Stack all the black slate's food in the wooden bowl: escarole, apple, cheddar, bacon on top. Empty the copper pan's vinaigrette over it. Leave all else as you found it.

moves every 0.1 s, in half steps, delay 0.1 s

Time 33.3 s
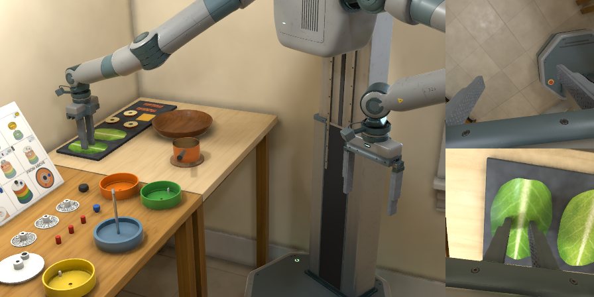C525 R370715722500600500542500591030e440617685 L585684559500600500440500580128e659581533

R501498502
hold
hold
hold
hold
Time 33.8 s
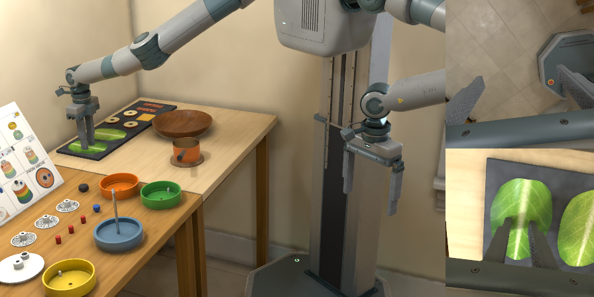C525 R370715722500600500542500591030e440617685 L585684559500600500440500580128e659581533

hold
R501500502
R501502502500500500490
R501502502500500500490
R501502502500500500490
R502502503500500500490
R502502503500500500490
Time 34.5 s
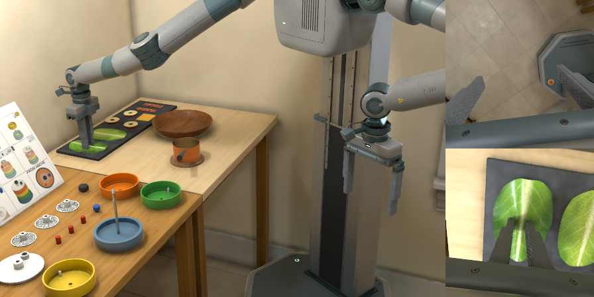C525 R370715722500600500542500591010e440617685 L586684559500600500440500580128e659581533

R502502503500500500495
hold
R501502502
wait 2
R501474502
R504444502
R515406507
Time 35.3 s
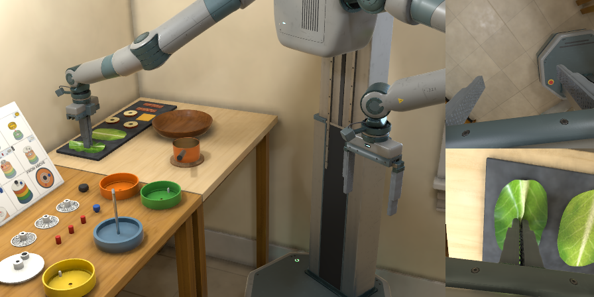C525 R370714722500600500542500591003e440616683 L585684559500600500440500580128e659581533

R533386516
R564392531e508454431
R593412545e514468436
R617446555499500498500e522486445
R630472560
